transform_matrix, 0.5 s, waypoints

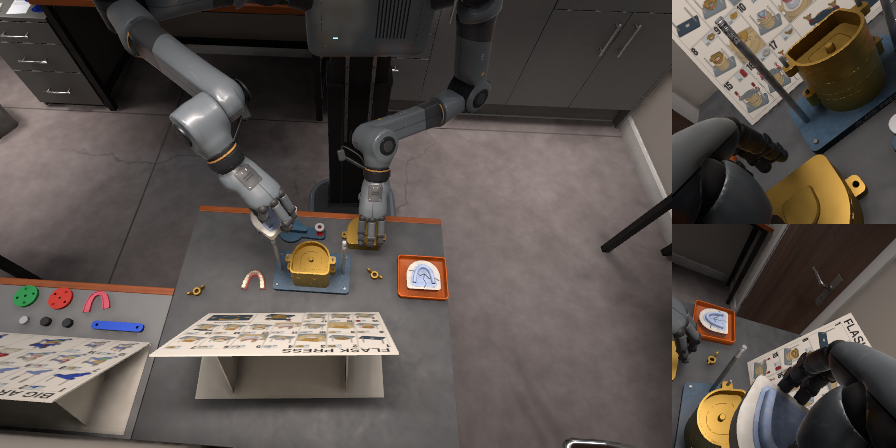R 522 -208 276, -2 -1 -100, 61 79 -2, 74, tips 16 2 123, 28 92 124, 6 93 124, -14 42 56. L 428 4 64, 0 1 -100, -100 6 0, 96, tips 17 11 122, 29 -103 125, 6 -105 125, -18 -105 121. Base. Camera 931 -74 926, -50 0 -86, 0 100 0
right matrix: -0.794 0.608 -0.019 0.522 0.608 0.794 -0.007 -0.208 0.011 -0.017 -1.000 0.276; gripper: 0.074; thumb: 0.016 0.002 0.123; index: 0.028 0.092 0.124; middle: 0.006 0.093 0.124; ring: -0.014 0.042 0.056
left matrix: -0.060 -0.998 -0.002 0.428 -0.998 0.060 0.009 0.004 -0.009 0.003 -1.000 0.064; gripper: 0.096; thumb: 0.017 0.011 0.122; index: 0.029 -0.103 0.125; middle: 0.006 -0.105 0.125; ring: -0.018 -0.105 0.121
base: 0.000 0.000 0.000

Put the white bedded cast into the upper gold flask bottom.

right matrix: -0.297 0.955 -0.010 0.535 0.955 0.297 -0.004 -0.162 -0.001 -0.011 -1.000 0.277; gripper: 0.059; thumb: 0.018 0.018 0.123; index: 0.027 0.083 0.125; middle: 0.006 0.086 0.124; ring: -0.013 0.042 0.056
left matrix: -0.060 -0.998 -0.002 0.428 -0.998 0.060 0.009 0.003 -0.009 0.003 -1.000 0.064; thumb: 0.017 0.012 0.122; index: 0.029 -0.105 0.124
